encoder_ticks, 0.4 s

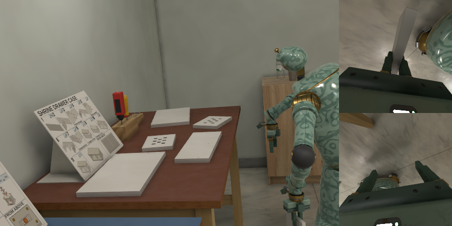R joints 83 68 -83 130 89 -93 92, 461 -281 512, -1 0 -100, 0 -100 0, 100. L joints 18 68 -66 122 28 -63 38, 249 315 342, 1 0 -100, -80 -60 -1, 17. Torso joints 10. Base. Camera -29 2098 1297, 43 -88 -21, -90 -42 -11
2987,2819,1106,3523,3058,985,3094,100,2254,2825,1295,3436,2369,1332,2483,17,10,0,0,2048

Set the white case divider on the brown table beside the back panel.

2987,2819,1106,3523,3059,985,3094,100,2250,2859,1303,3483,2384,1316,2495,0,10,0,0,2048
